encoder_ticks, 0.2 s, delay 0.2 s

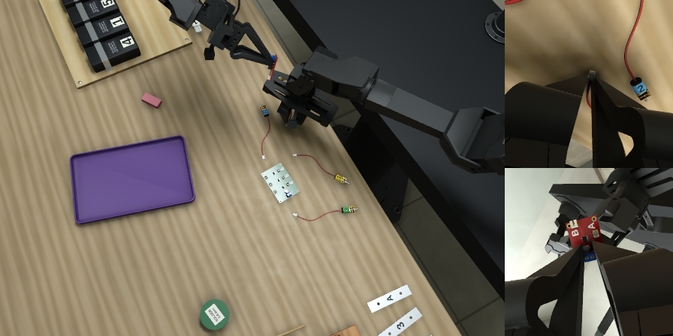R joints 26 28 80 65 91 -158, 382 -109 1021, -54 75 -39, -39 -63 -67, 9. L joints 64 61 38 -3 76 -87, 333 -71 801, 8 -6 -100, 47 -88 9, 5. Camera 652 231 1661, -21 -27 -94, -85 53 4
2340,2370,2963,2792,3088,250,9,2777,2746,2479,2016,2911,1056,5

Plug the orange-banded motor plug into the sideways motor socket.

2359,2378,2961,2796,3095,252,0,2795,2726,2472,1935,2966,1073,0
